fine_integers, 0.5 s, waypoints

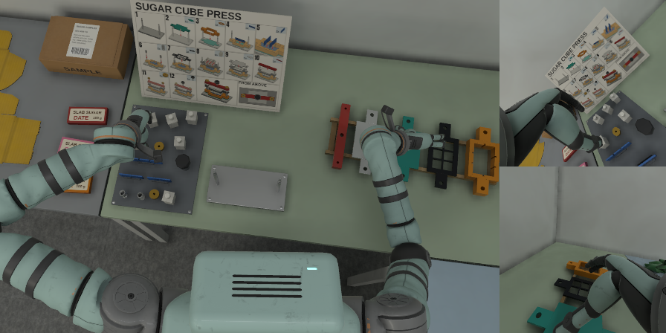R 540 -414 119, 56 -30 -77, -28 -95 17, 81, tips 13 -19 99, 17 96 100, 3 96 101. L 462 283 236, 0 0 -100, -100 3 0, 34, tips 13 -7 105, 13 -71 105, 5 -37 63. Base. Camera 83 21 1234, 29 1 -96, 4 -100 0
53990,-41355,11909,27237,-3142,9138,8060,1282,-1856,9909,1731,9575,10000,331,9646,10106,46217,28252,23568,21856,-22495,-30,3390,1287,-744,10454,1284,-7108,10504,521,-3680,6258,0,0,0

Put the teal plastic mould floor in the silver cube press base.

53751,-41231,4710,27198,-3088,9115,8060,1263,-871,10244,1736,8769,10345,333,9230,10313,45822,33567,13389,21465,-22979,-65,987,1291,-2281,10463,1282,-5495,10519,520,-3679,6247,15,-20,1
